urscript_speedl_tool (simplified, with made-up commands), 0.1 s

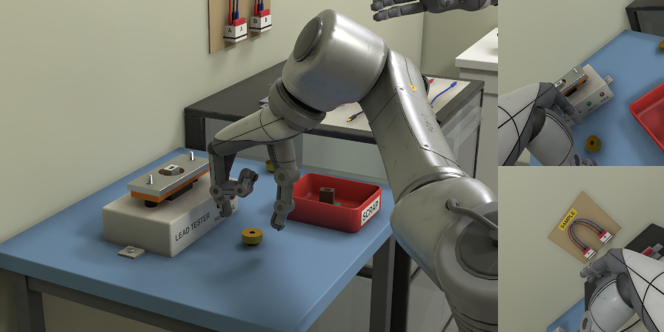R 249 212 1300, -67 11 -73, -72 14 68, 104, tips 9 -10 133, 25 112 135, 7 113 135, -11 113 131. L 1 399 907, 0 100 0, 88 0 -48, 36, tips 13 -15 134, 16 -86 135, 7 -47 80, -11 -44 71. Camera 443, 0 35 94, 100 1 0

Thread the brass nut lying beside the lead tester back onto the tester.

right: speedl(in_tool([0.000, 0.000, 0.000, 0.00, 0.00, 0.00]), a=5)
right: rq_move(0)
right: set_thumb([0.000, 0.000, 0.000])
right: set_index([0.000, 0.000, 0.000])
right: set_middle([0.000, 0.000, 0.000])
right: set_ring([0.000, 0.000, 0.000])
left: speedl(in_tool([0.008, -0.004, 0.070, 0.00, 0.00, 0.00]), a=5)
left: rq_move(178)
left: set_thumb([0.006, -0.024, 0.000])
left: set_index([0.000, 0.035, 0.000])
left: set_middle([0.000, 0.000, 0.000])
left: set_ring([0.000, 0.000, 0.000])
